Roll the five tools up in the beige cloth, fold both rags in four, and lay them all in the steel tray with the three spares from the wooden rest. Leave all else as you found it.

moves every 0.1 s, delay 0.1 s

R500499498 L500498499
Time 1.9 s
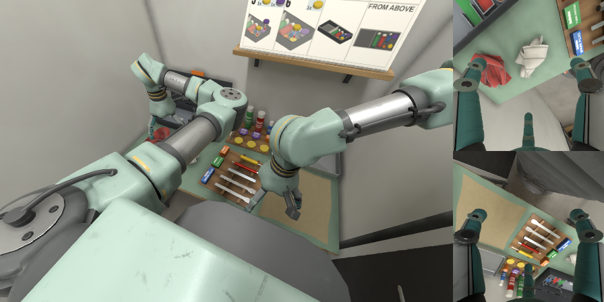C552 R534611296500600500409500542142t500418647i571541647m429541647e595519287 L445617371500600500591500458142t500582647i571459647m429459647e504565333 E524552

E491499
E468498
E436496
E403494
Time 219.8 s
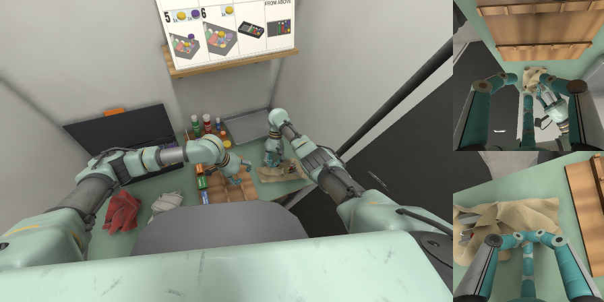C556 R554671345502589454412523541000t500492643i505502642m492503643e575607304 L513648323549587511439525575044t500530647i526485647m474485647e416599299 E495555

R491482484510496501500e531500488
R491483485509496501500m520490487e527496491
R493488489506497501500
hold
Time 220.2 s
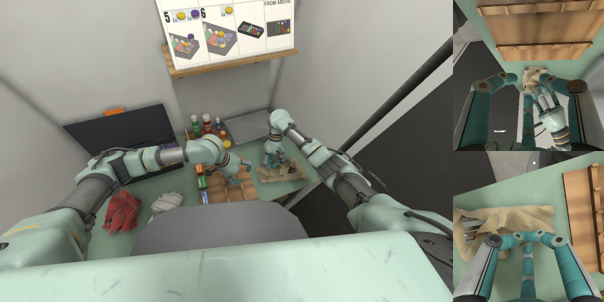C556 R551666342503593464410519540000t500492644i505502642m492503643e583607301 L513648323549587511439525575044t500530647i526485647m474485647e415599300 E495555

R498496497t500515491m520490486
hold
hold
hold
Ri481491487
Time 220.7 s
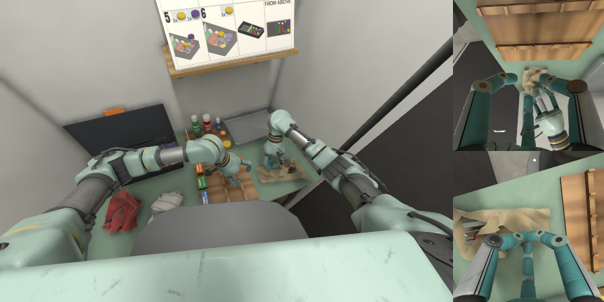C556 R551665340503594466409517539000t500492644i506502642m492503643e586606300 L513648323549587511439525575044t500530647i526485647m474485647e416599300 E495555

hold
R500499500
Ri481491486
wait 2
R496496493507498500500
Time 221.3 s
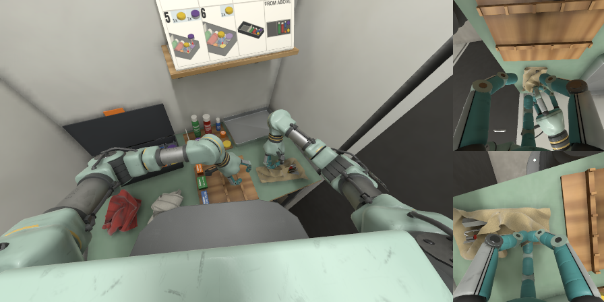C556 R551665341503594466409517539000t500492644i505501643m492503643e585606300 L513648323549587511439525575044t500530647i526485647m474485647e416599300 E495555

R492493487513496501500
R490490481518495502500
R490489479519494503500
R491490478520494503500
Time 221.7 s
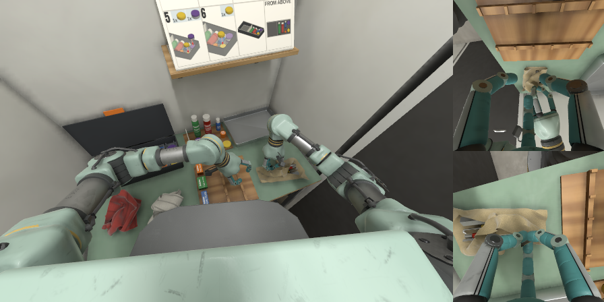C556 R549663337503598480408511537000t500492644i505501643m492503643e590608295 L513648323549587511439525575044t500530647i526485647m474485647e416599299 E495555

R491493478520494504500
R492496476520495504500e515520461
R494499474520495504500e514521456
R496501472520496504500e514521450
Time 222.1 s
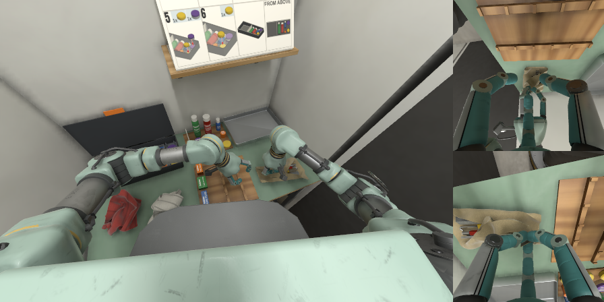C556 R546662331500600502405499532000t500492644i505501643m492503643e596613284 L513648323549587511439525575044t500530647i526485647m474485647e416599300 E495555

R498503470520496505500
R499505470520496505500
R500507470519496505500
R502510472518496504500
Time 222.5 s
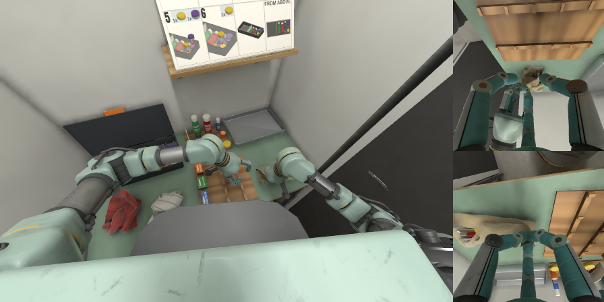C556 R545664323493597524404487526000t500492644i505501643m492504643e602619267 L513648323549587511439525575044t500530647i526485647m474485647e416599300 E495555

R503512473516496504500
R504515474514496504500
R506517475513496504500
R506518475513496504500
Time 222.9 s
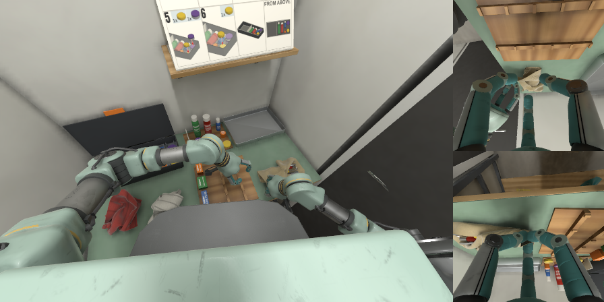C555 R546668315488591540404479519000t500492644i505501643m492504643e608620250 L512648324549587511439525575044t500530647i526485647m474485647e415599300 E495555

R506517476513496503500
R504511482509497502500
R501505489
R500501495502499501500
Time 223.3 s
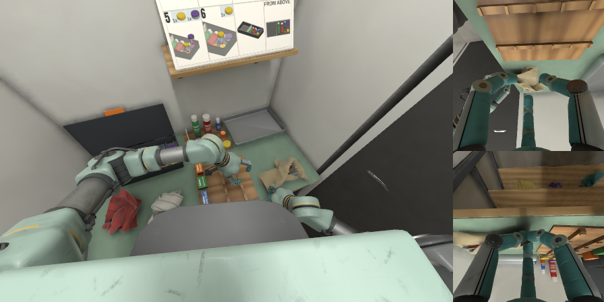C555 R548673308483584551404473512000t500492644i505501643m492504643e613616235 L512648324549587511439525575044t500530647i526485647m474485647e415599300 E495555

hold
hold
hold
hold
R499501499
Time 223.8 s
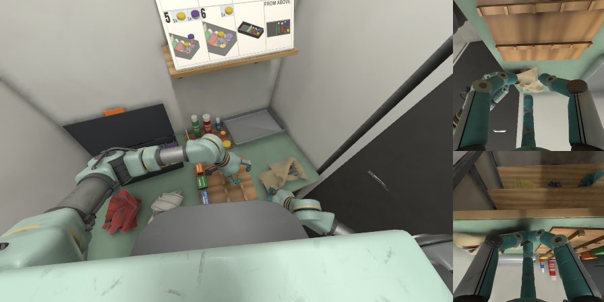C555 R548674308482584551404473511000t500492644i505501643m492504643e614615235 L512648324549587511439525575044t500530647i526485647m474485647e415599300 E495555

R499504499
R498506500
R499506500i482491486
R499504500t500508495i489495492m513493491
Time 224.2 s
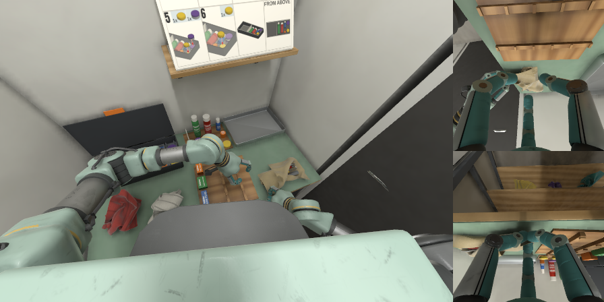C555 R548675308482584551404473511000t500492644i505501643m492504643e613616235 L512648324549587511439525575044t500530647i526485647m474485647e415599300 E495555

Rt500495500i503503500m500501499
Rt500486503i513509504m489507503
Rt500485503i515511504m488509503
Rt500488503i513509504m488508504
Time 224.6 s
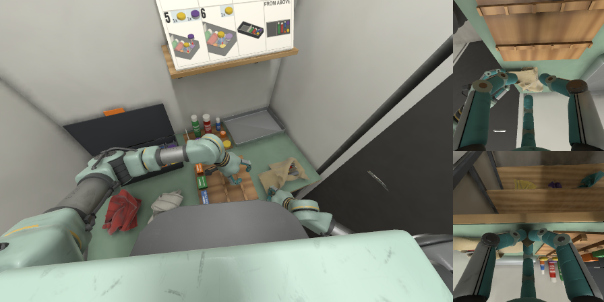C555 R548676308482584551404473511012t500484645i511506644m488506644e613616235 L512648324549587511439525575044t500530647i526485647m474485647e415599300 E495555

Rt500496501i506504502m494504502
Ri502501500
Rm500499500
hold
R499499498m501500500
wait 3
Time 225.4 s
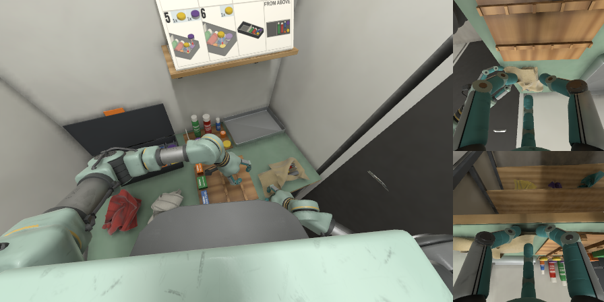C555 R548676308482584551404473511030t500477647i520511646m480512647e613616234 L512648324549587511439525575044t500530647i526485647m474485647e415599300 E495555

R500497499t500496500i503502501m496502500
R500489497t500495500i504503501
R501481496i504502500m496502500
R502475498
R503474504t500498500i503502500m497502500
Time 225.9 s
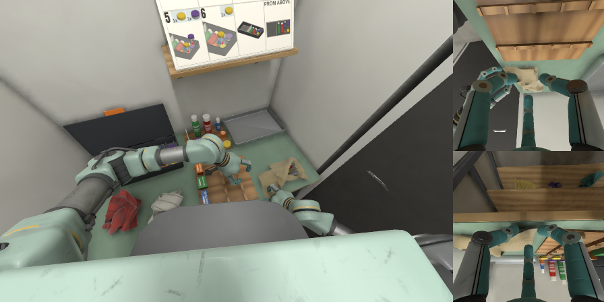C555 R548674307482584551404473511038t500472647i523514647m477514647e614615234 L512648324549587511439525575044t500530647i526485647m474485647e415599300 E495555

R504475516497498498500t500498500
R504478528493497497500
R504481540489495495500
R504483547488495495500
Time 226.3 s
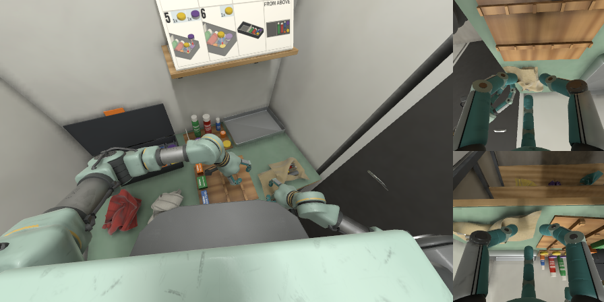C555 R549666312483586549404474511043t500470647i526515647m474515647e616613241 L512648324549587511439525575044t500530647i526485647m474485647e415599301 E495555

R504485551488495495500
R503487551487495495500e484495562
R502489550486495494500e479495562
R501491549486495494500
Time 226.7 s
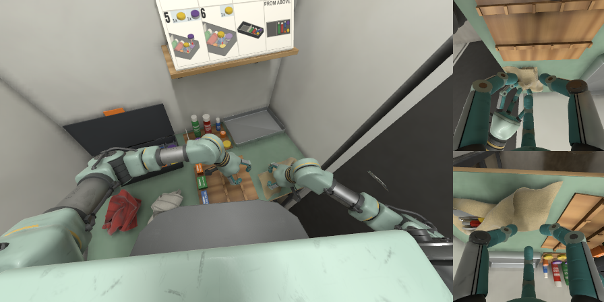C556 R551662327486592535402481508044t500470647i526515647m474515647e613612261 L512648324549587511439525575044t500530647i526485647m474485647e415599300 E495555

R500494549485495493500
R499496548485495492500
R498497547485495492500
R497498544486495493500
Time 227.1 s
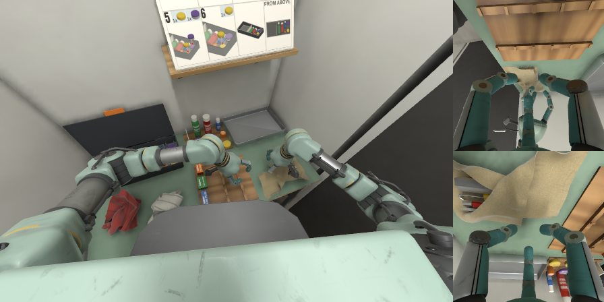C555 R552661345492598516400491505044t500470647i526515647m474515647e602608285 L512648324549587511439525575044t500530647i526485647m474485647e415599300 E495555

R498498531490496495500
R498498516494498497500
hold
hold
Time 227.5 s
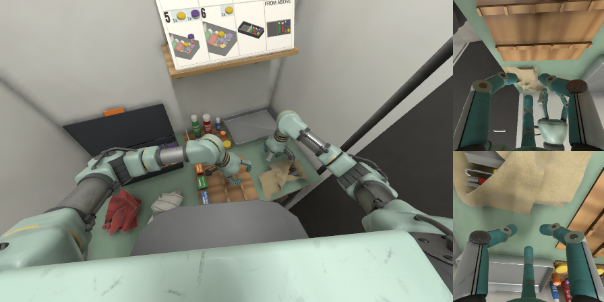C556 R552661354497600505400497501044t500470647i526515647m474515647e595605294 L513648323549587511439525575044t500530647i526485647m474485647e416599299 E495555

hold
hold
R499500499495500497500
R499502499489499494500
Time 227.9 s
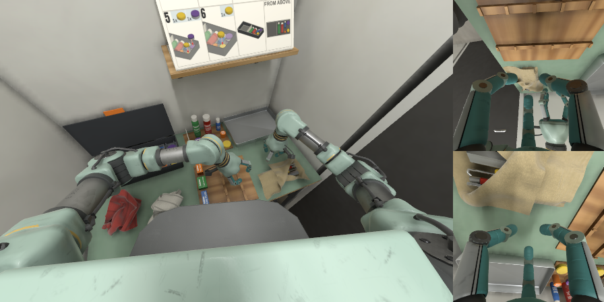C556 R552661355497600505400497501044t500470647i526515647m474515647e595605295 L513648323549587511439525575044t500530647i526485647m474485647e415599300 E495555

R499502500485499491500
R499502500483498490500
R499502500483499489500
R500503499483498489500
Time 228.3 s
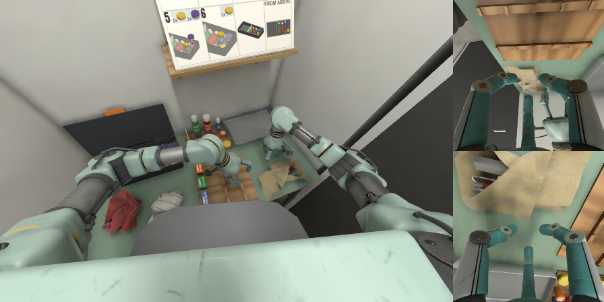C556 R552662354507599488400507500044t500470647i526515647m474515647e586601304 L512648323549587511439525575044t500530647i526485647m474485647e416599300 E495555

R500503499483499489500
R500503499483499490500
R499502499483499490500
R499502499484499490500
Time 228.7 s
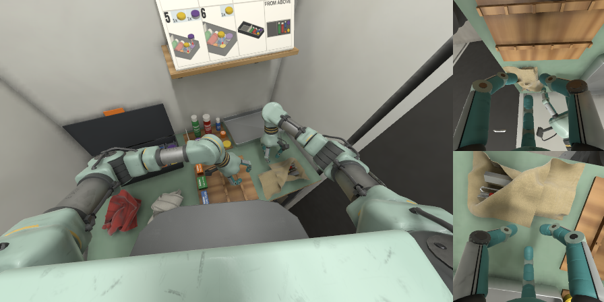C556 R553664354517594471402517497044t500470647i526515647m474515647e577599310 L513648323549587511439525575044t500530647i526485647m474485647e416599300 E495555

R499500498488499493500
hold
R500498497
hold
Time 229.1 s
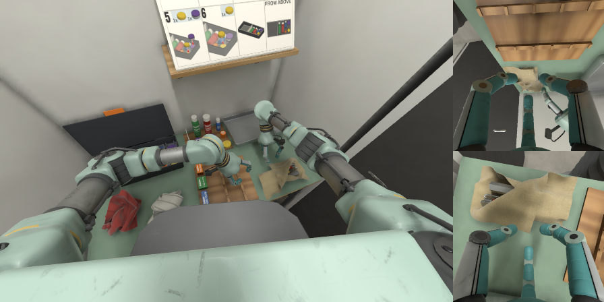C556 R553664354525587457403524492044t500470647i526515647m474515647e564595315 L513648323549587511439525575044t500530647i526485647m474485647e416599299 E495555

hold
hold
hold
hold
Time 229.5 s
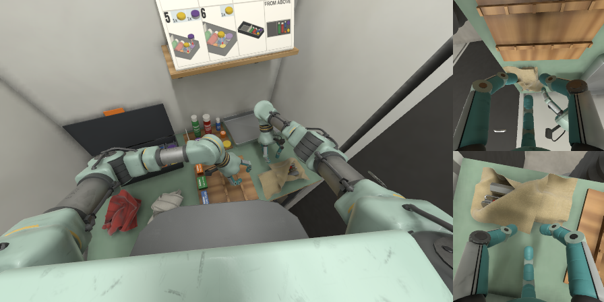C556 R553665354525587457403525492044t500470647i526515647m474515647e564595315 L513648323549587511439525575044t500530647i526485647m474485647e416599300 E495555

R499497497
hold
hold
hold
R503497496506501502500t500497500i503501500m497501500
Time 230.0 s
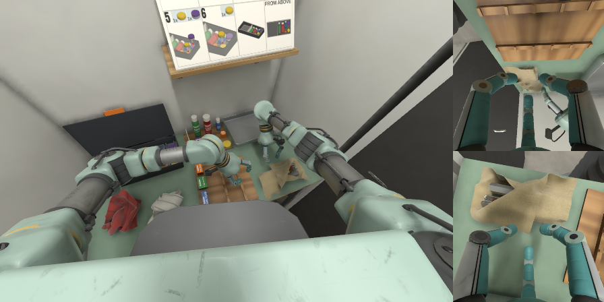C556 R553665353526587457403525492044t500470647i526515647m474515647e564595315 L513648323549587511439525575044t500530647i526485647m474485647e416599300 E495555

R507495494513503505500t500492500i507504500m493504500
R510493491517504508500
R511492490519505510500e555514471
R511492491519505510500e549514469
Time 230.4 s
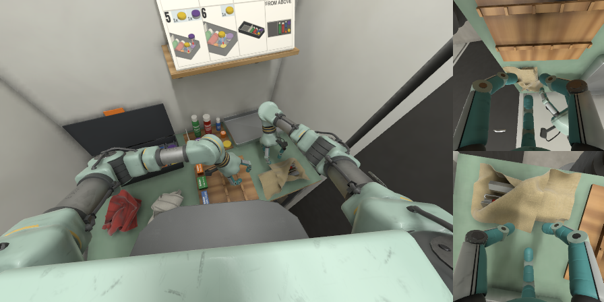C556 R555664352520593469402520498057t500463647i532518647m468519647e580599308 L513648323549586511439525575044t500530647i526485647m474485647e416599299 E495555

R510493491519505510500e543514468
R510493492519505510500
R510493492519505510500
R510493493519505509500
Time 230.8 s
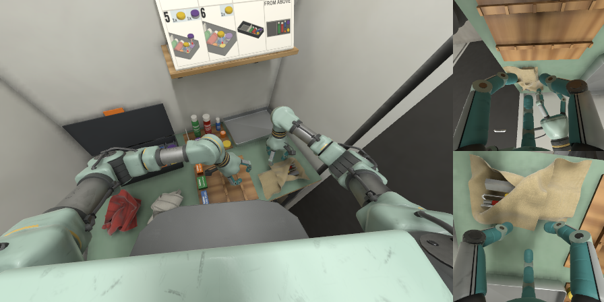C556 R557662351509599486401510506060t500462647i533519647m467519647e591602300 L512648323549587511439525575044t500530647i526485647m474485647e415599300 E495555

R510493492519505509500
R510493492519505509500
R510494493519505509500
R506495495514503507500
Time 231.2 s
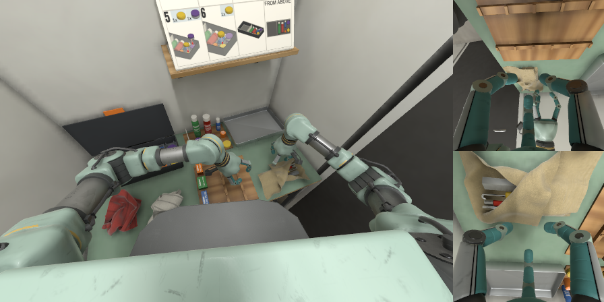C556 R560661349498600508401497512060t500462647i533519647m467519647e603605288 L513648323549587511439525575044t500530647i526485647m474485647e415599300 E495555

hold
hold
R499498499
hold
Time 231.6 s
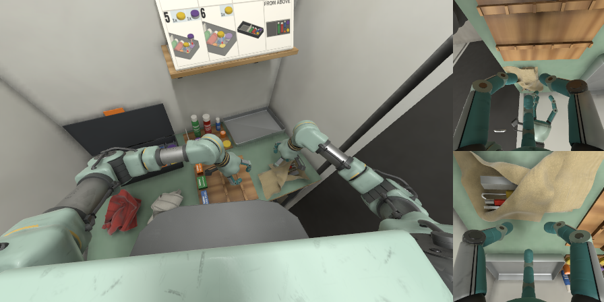C555 R562660349492598520402489514060t500462647i533519647m467519647e608606281 L512648324549587511439525575044t500530647i526485647m474485647e415599300 E495555

hold
hold
Re495504501
Re489512497
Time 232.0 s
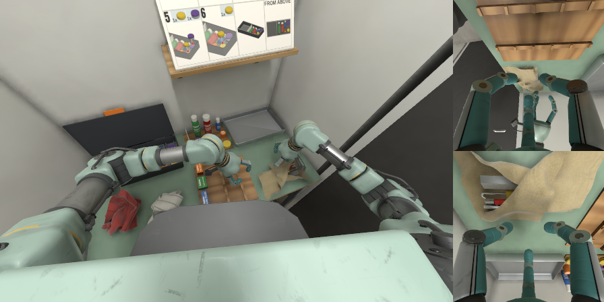C556 R562660349492598520402489514060t500462647i533519647m467519647e608606280 L512648323549587511439525575044t500530647i526485647m474485647e415599300 E495555

Re481522494
Re474528491
Re469531490
Re465531491
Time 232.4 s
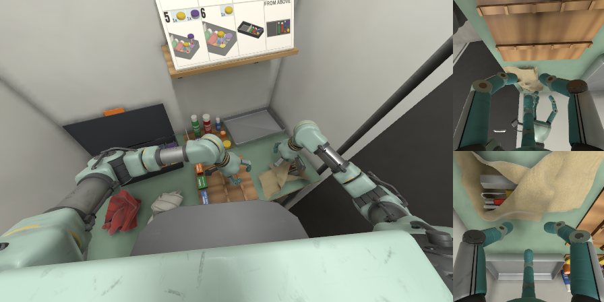C556 R562660349492598520402489514060t500462647i533519647m467519647e604611278 L512648323549587511439525575044t500530647i526485647m474485647e415599300 E495555

Re462530492
Re459529493
Re456526495
Re456523496
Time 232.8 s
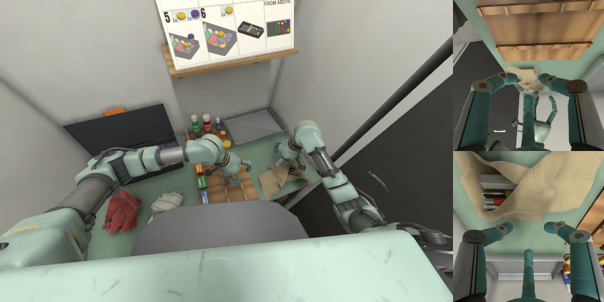C556 R562660349492598520402489514060t500462647i533519647m467519647e593621274 L512648323549587511439525575044t500530647i526485647m474485647e415599300 E495555

Re466516499
hold
hold
hold
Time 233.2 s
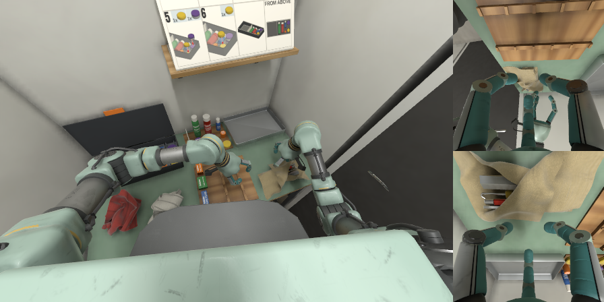C556 R562660349492598520402489514060t500462647i533519647m467519647e581628273 L513648323549587511439525575044t500530647i526485647m474485647e416599300 E495555

hold
R507499490503501501500t500497500i503502500m497501500
R515500481507502502500t500495500i504502500m496502500
R522502473510502503500
R524502471511502504500e516508452
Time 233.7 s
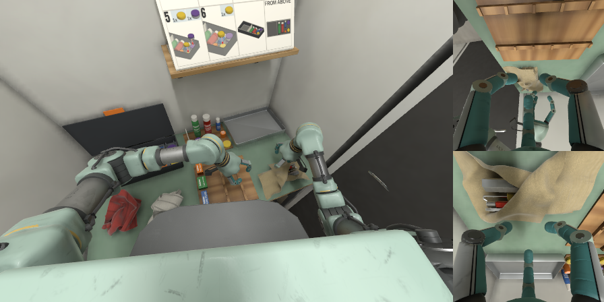C556 R565660345491597524402488515066t500459647i535521647m465520647e585629265 L513648323549587511439525575044t500530647i526485647m474485647e416599300 E495555

R524502472511502504500
R523503473511503504500
R521506475511503503500
R518509476510503503500
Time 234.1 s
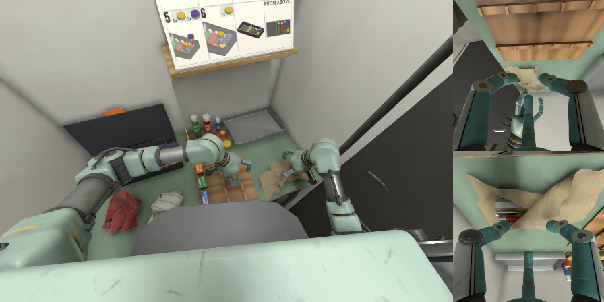C555 R572661338488593534403482515068t500457647i536521647m463521647e588631253 L512648324549587511439525575044t500530647i526485647m474485647e415599300 E495555

R515512478507502502500
R513515480504501501500e497502470
R510517484
R506519488
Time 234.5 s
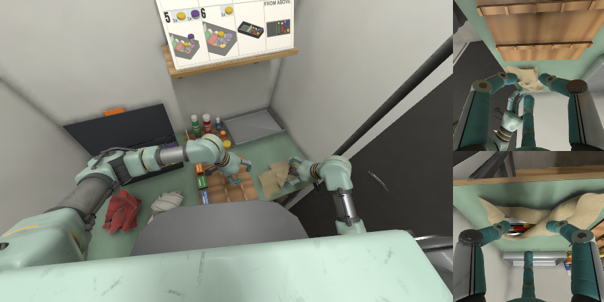C555 R577665331486589543404478516069t500457647i537521647m463521647e589632238 L512648324549587511439525575044t500530647i526485647m474485647e415599300 E495555

R503519493
R501517496
R500514499
R499511501
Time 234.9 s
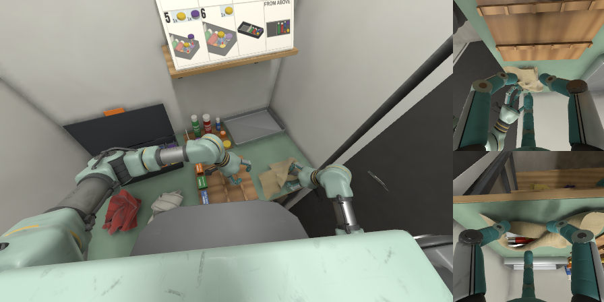C555 R579672329486589543404478516069t500457647i537521647m463521647e588633234 L512648324549587511439525575044t500530647i526485647m474485647e415599300 E495555

R498507501
hold
hold
hold
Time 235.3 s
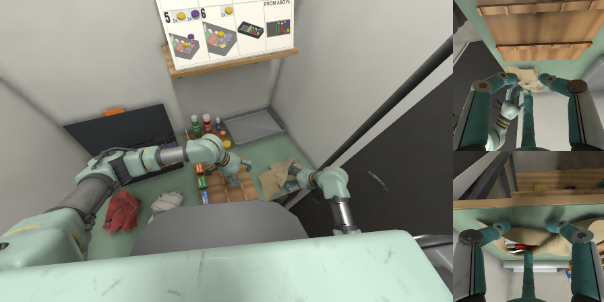C555 R579675329486589543404478516069t500457647i537521647m463521647e587633234 L512648324549587511439525575044t500530647i526485647m474485647e415599300 E495555

hold
hold
R499499500
hold
hold
R499498500
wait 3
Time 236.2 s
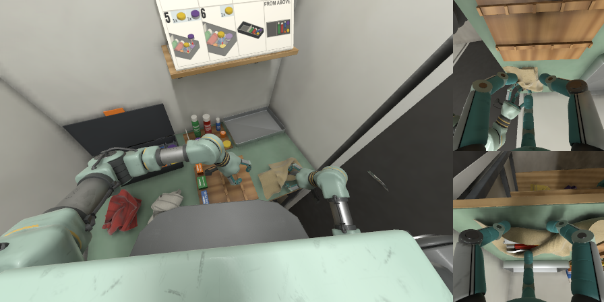C555 R579675330486589543404478516069t500457647i537521647m463521647e587633234 L512648324549587511439525575044t500530647i526485647m474485647e416599300 E495555

R499498503
R498498507e496502510
R497498510e495503513
R496499511
R496498511
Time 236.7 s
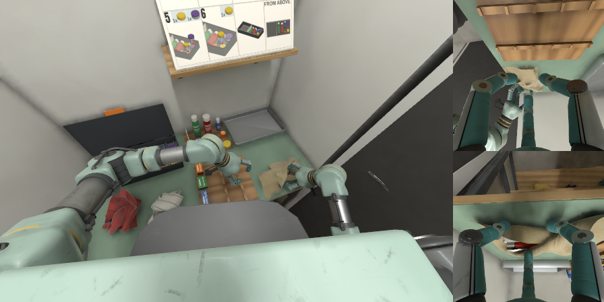C555 R579675332486589543404478516069t500457647i537521647m463521647e586633236 L512648324549587511439525575044t500530647i526485647m474485647e415599300 E495555

R496498511
R497497509
R497495507
R497494506
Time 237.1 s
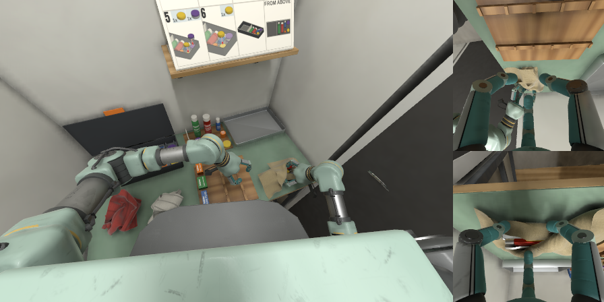C555 R578675335486589543404478516069t500457647i537521647m463521647e585634240 L513648324549587511439525575044t500530647i526485647m474485647e416599300 E495555

R497494505
R497494505500500501500i500501500
R497494504
R498495504
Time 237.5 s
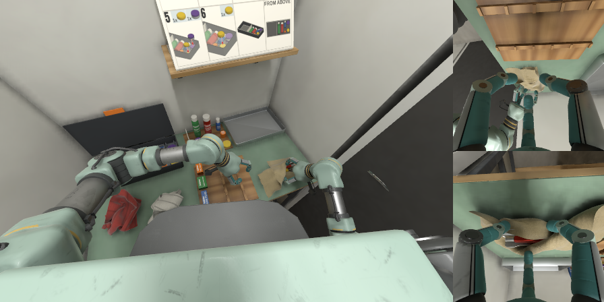C555 R577674337486589543404477516069t500457647i537521647m463521647e585634243 L512648324549587511439525575044t500530647i526485647m474485647e415599300 E495555

R498495503i500502499
R498495504
R497495504i499501499
R497496505
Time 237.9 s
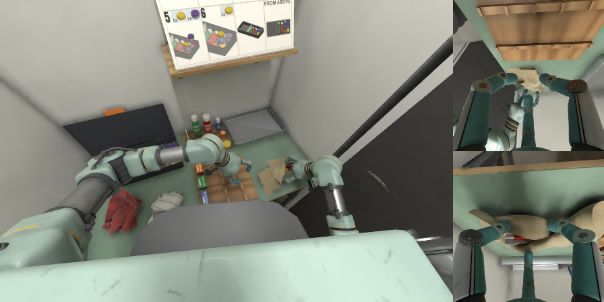C555 R576672339485589543404477516070t500457647i538522646m463521647e585633244 L512648324549587511439525575044t500530647i526485647m474485647e415599300 E495555

R497496504
R497496504
R497496504
R497497505500500501500i499500501
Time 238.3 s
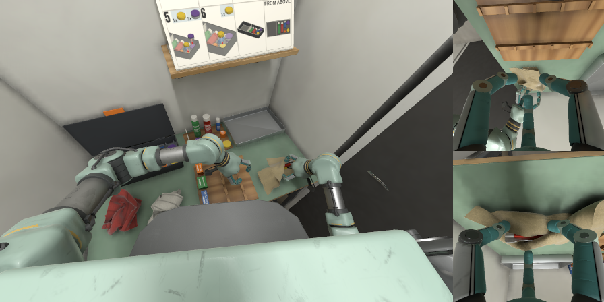C555 R576671341485589543404477516070t500457647i538522646m463521647e585633246 L512648324549587511439525575044t500530647i526485647m474485647e415599300 E495555

R497497505
R497497505
R497497505e495501509
R497498506t500500499
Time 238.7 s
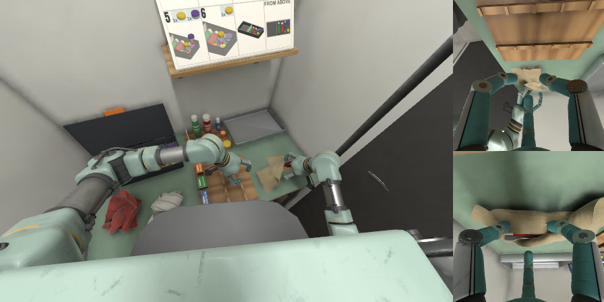C555 R575671343485589543404476516069t500457647i537522647m463521647e585633249 L513648324549587511439525575044t500530647i526485647m474485647e416599300 E495555

R497498506
R497498506
R497498506
R497499505500500500500t500500501
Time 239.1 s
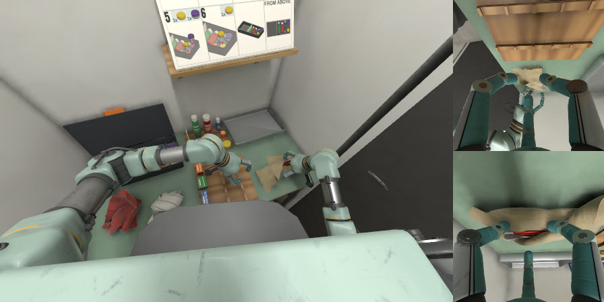C555 R574670345485589543404476516069t500457646i537522647m463521647e584633251 L512648324549587511439525575044t500530647i526485647m474485647e416599300 E495555

R497499505
hold
hold
R499499500
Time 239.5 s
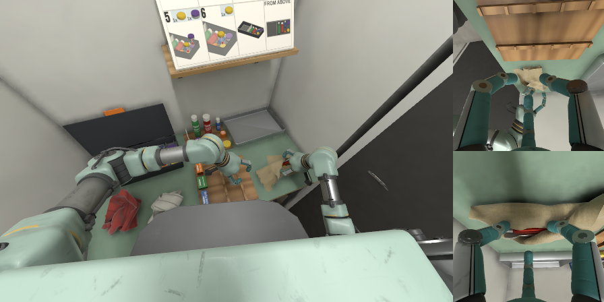C555 R574670346485589543404476516069t500457647i537522647m463521647e583633252 L513648324549587511439525575044t500530647i526485647m474485647e416599300 E495555

hold
hold
hold
R499495500t500501500i498499500m502499500
R499491500t500510498i488493497m512493497
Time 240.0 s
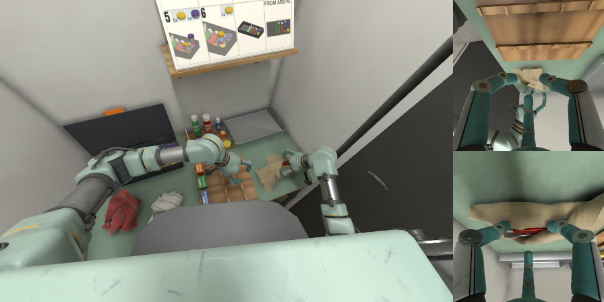C555 R574670347485589542404476516069t500457647i537522647m463521647e583633253 L513648324549587511439525575044t500530647i526485647m474485647e416599300 E495555

R498488502t500519495i477487492m523487492
R496487504499500500500t500524492i471483488m529483487
R492487507495498498500t500521494i477486490m524486490
R488488510490496496500t500497504i506503506m493504506
